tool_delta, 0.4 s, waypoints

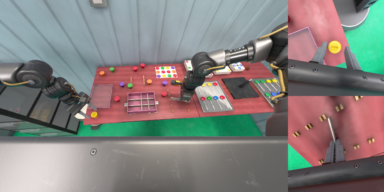R 245 574 313, 0 100 0, 20 0 98, 2. L -305 533 201, 29 94 -17, -51 0 -86, 45. Base. Head 0 60. Camera 598, 0 86 51, 100 0 0

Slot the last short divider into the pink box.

R505498469500500503498 L500500500 B500500500
